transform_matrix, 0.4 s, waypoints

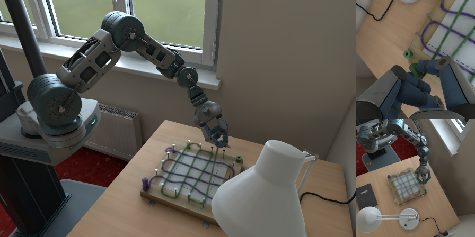R 656 152 91, 58 -28 -77, -69 33 -64, 0, tips 0 21 128, 16 0 157, 0 -19 96, -15 0 156. Base. Camera 670 -543 665, -21 79 -57, 97 25 0
matrix: -0.430 -0.694 0.578 0.656 -0.903 0.328 -0.277 0.152 0.003 -0.641 -0.767 0.091; gripper: 0.000; thumb: 0.000 0.021 0.128; index: 0.016 0.000 0.157; middle: 0.000 -0.019 0.096; ring: -0.015 0.000 0.156
base: 0.000 0.000 0.000

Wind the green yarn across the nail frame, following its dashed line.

matrix: -0.439 -0.689 0.576 0.668 -0.898 0.337 -0.282 0.188 0.000 -0.641 -0.767 0.065; thumb: 0.000 0.029 0.121; index: 0.003 0.001 0.150; middle: 0.000 -0.024 0.096; ring: -0.002 0.000 0.149
